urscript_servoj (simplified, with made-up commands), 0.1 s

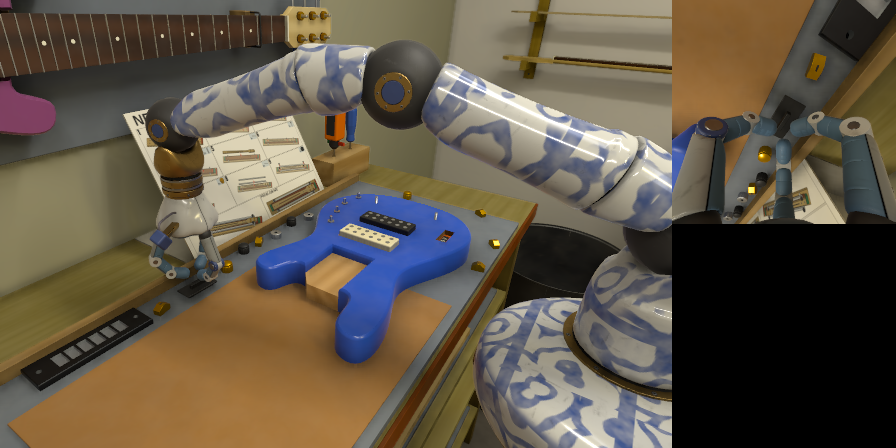R joints -15 63 0 47 -1 70 17, 669 164 41, -1 0 -100, 100 -4 0, 18, tips 0 -17 133, 14 8 132, -15 9 133. Torso joints 591. Base. Camera 139 558 459, 49 -75 -45, -83 -56 3
servoj([-0.2622, 1.1005, 0.0059, 0.8261, -0.0091, 1.2210, 0.3037])
rq_move(222)
set_thumb([0.000, -0.017, 0.133])
set_index([0.014, 0.008, 0.132])
set_middle([-0.015, 0.009, 0.133])
set_torso([0.591])
set_base([0.000, 0.000, 0.0000])

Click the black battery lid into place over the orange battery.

servoj([-0.2602, 1.0983, 0.0082, 0.8429, -0.0090, 1.1981, 0.2970])
rq_move(221)
set_thumb([0.000, -0.018, 0.133])
set_index([0.015, 0.009, 0.132])
set_middle([-0.015, 0.008, 0.132])
